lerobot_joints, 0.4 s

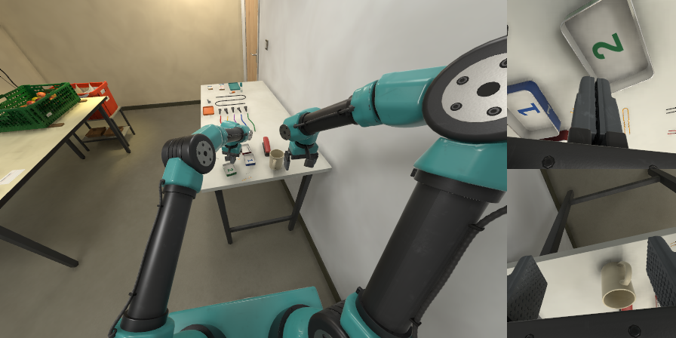R joints -9 19 116 -25 52 26, 527 -270 216, 0 0 -100, 0 100 0, 94. L joints -21 67 60 -21 64 8, 772 -3 59, -1 1 -100, 41 91 0, 1. Camera 51 -12 685, 71 -10 -70, -15 -99 0
{"right_j1.pos": -9.2, "right_j2.pos": 18.6, "right_j3.pos": 115.7, "right_j4.pos": -25.5, "right_j5.pos": 52.0, "right_j6.pos": 26.2, "right_grip.pos": 100, "left_j1.pos": -21.1, "left_j2.pos": 66.7, "left_j3.pos": 59.6, "left_j4.pos": -20.9, "left_j5.pos": 63.7, "left_j6.pos": 7.9, "left_grip.pos": 1}

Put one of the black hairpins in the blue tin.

{"right_j1.pos": -9.2, "right_j2.pos": 18.6, "right_j3.pos": 115.7, "right_j4.pos": -25.5, "right_j5.pos": 51.9, "right_j6.pos": 26.1, "right_grip.pos": 100, "left_j1.pos": -25.5, "left_j2.pos": 74.1, "left_j3.pos": 46.7, "left_j4.pos": -18.8, "left_j5.pos": 69.6, "left_j6.pos": 24.7, "left_grip.pos": 0}
